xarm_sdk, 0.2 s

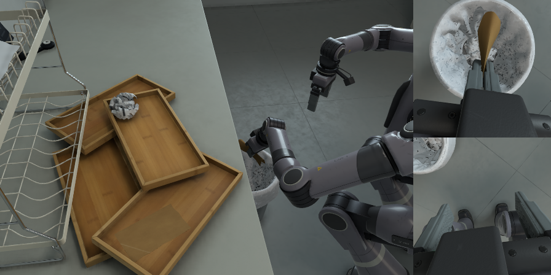R 398 -66 566, 0 0 -100, 0 -100 0, 94. L 517 162 403, 38 -12 -92, -34 -94 -1, 6. Camera 90 995 1391, 43 -56 -70, -79 -61 0
right.set_servo_cartesian([398.1, -66.1, 565.8, 180.0, 0.0, 0.0])
right.set_gripper_position(850)
left.set_servo_cartesian([516.8, 161.9, 402.6, -179.2, -23.5, -19.9])
left.set_gripper_position(51)

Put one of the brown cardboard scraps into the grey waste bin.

right.set_servo_cartesian([398.1, -66.1, 565.6, 180.0, 0.0, 0.0])
left.set_servo_cartesian([527.9, 151.7, 354.6, -179.3, -23.0, -19.9])
left.set_gripper_position(0)
